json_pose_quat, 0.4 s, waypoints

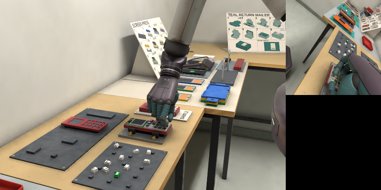R 424 -84 29, 0 0 -100, 3 100 0, 8, tips 18 31 107, 18 63 108, 7 44 70, -10 40 62, -22 40 56. Base. Camera 195 695 385, 35 -88 -31, -93 -37 1
{"arm": {"position": [0.424, -0.084, 0.029], "rotation": [0.002, -0.015, -1.000, 0.000], "gripper": 0.008, "thumb": [0.018, 0.031, 0.107], "index": [0.018, 0.063, 0.108], "middle": [0.007, 0.044, 0.070], "ring": [-0.010, 0.040, 0.062], "little": [-0.022, 0.040, 0.056]}, "base": [0.000, 0.000, 0.000]}

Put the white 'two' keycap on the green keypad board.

{"arm": {"position": [0.425, -0.073, 0.042], "rotation": [0.002, -0.004, -1.000, 0.000], "middle": [0.007, 0.044, 0.074], "ring": [-0.010, 0.040, 0.066], "little": [-0.022, 0.040, 0.059]}}
